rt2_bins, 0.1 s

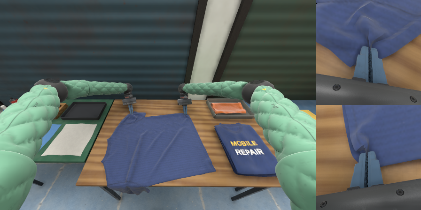R 823 -234 818, -61 -9 -79, -15 99 0, 2. L 828 228 820, -59 -16 -79, -26 96 0, 3. Base. Head 0 41. Camera 152 1 1513, 74 0 -67, 0 -100 0

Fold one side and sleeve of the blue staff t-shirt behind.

0 127 128 133 128 124 128 255 126 128 137 130 123 128 255 128 128 128 128 128
